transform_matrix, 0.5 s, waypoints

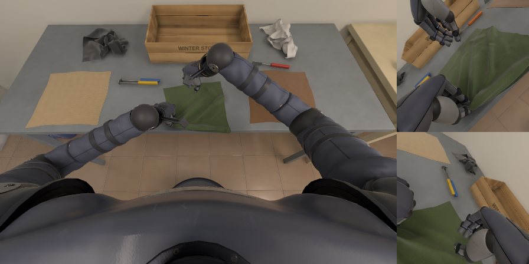R 529 23 100, 0 -1 -100, 74 67 -1, 17, tips 15 31 124, 21 63 125, 4 63 125, -12 63 122, -28 65 109. L 408 112 28, -5 0 -100, -98 18 5, 0, tips 15 -39 125, 23 -50 125, 4 -49 125, -12 -47 122, -28 -49 109. Base. Head 0 66. Camera 110 1 597, 41 0 -91, 0 -100 0
right matrix: -0.671 0.742 -0.003 0.529 0.742 0.671 -0.006 0.023 -0.002 -0.007 -1.000 0.100; gripper: 0.017; thumb: 0.015 0.031 0.124; index: 0.021 0.063 0.125; middle: 0.004 0.063 0.125; ring: -0.012 0.063 0.122; little: -0.028 0.065 0.109
left matrix: -0.185 -0.981 -0.051 0.408 -0.983 0.185 0.004 0.112 0.005 0.051 -0.999 0.028; gripper: 0.000; thumb: 0.015 -0.039 0.125; index: 0.023 -0.050 0.125; middle: 0.004 -0.049 0.125; ring: -0.012 -0.047 0.122; little: -0.028 -0.049 0.109
base: 0.000 0.000 0.000
head: 0.001 1.150

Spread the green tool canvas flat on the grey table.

right matrix: -0.757 0.653 0.002 0.538 0.653 0.757 0.005 0.052 0.002 0.005 -1.000 0.093; gripper: 0.012; index: 0.021 0.061 0.125; middle: 0.004 0.062 0.126
left matrix: -0.185 -0.981 -0.051 0.407 -0.983 0.185 0.004 0.111 0.005 0.051 -0.999 0.028; thumb: 0.016 -0.053 0.120; index: 0.020 -0.041 0.122; middle: 0.004 -0.045 0.124; ring: -0.012 -0.048 0.122
